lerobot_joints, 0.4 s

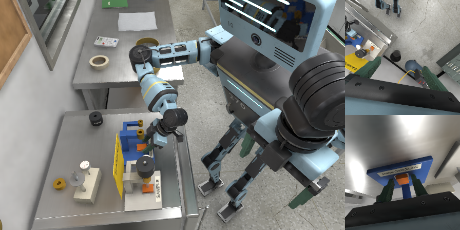R joints 111 32 -103 121 -132 97 -60, 491 -159 34, 51 -28 -81, 47 88 -1, 46. L joints 3 146 48 77 -41 107 -150, 450 290 461, 0 0 -100, 0 100 0, 110. Torso joints 416. Base. Camera 722 354 851, -39 -54 -75, -83 55 3
{"right_j1.pos": 111.0, "right_j2.pos": 31.5, "right_j3.pos": -102.9, "right_j4.pos": 120.5, "right_j5.pos": -132.2, "right_j6.pos": 97.1, "right_j7.pos": -60.3, "right_grip.pos": 42, "left_j1.pos": 2.9, "left_j2.pos": 146.5, "left_j3.pos": 48.1, "left_j4.pos": 77.0, "left_j5.pos": -41.0, "left_j6.pos": 106.7, "left_j7.pos": -149.9, "left_grip.pos": 100, "t1.pos": 416.4, "forward.pos": 0.0, "left.pos": 0.0, "turn_left.pos": 0.0}

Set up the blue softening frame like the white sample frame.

{"right_j1.pos": 114.9, "right_j2.pos": 30.6, "right_j3.pos": -101.6, "right_j4.pos": 126.8, "right_j5.pos": -127.2, "right_j6.pos": 101.7, "right_j7.pos": -55.5, "right_grip.pos": 42, "left_j1.pos": 3.0, "left_j2.pos": 146.5, "left_j3.pos": 48.1, "left_j4.pos": 77.0, "left_j5.pos": -41.0, "left_j6.pos": 106.8, "left_j7.pos": -149.9, "left_grip.pos": 100, "t1.pos": 415.8, "forward.pos": 0.0, "left.pos": 0.1, "turn_left.pos": 0.0}
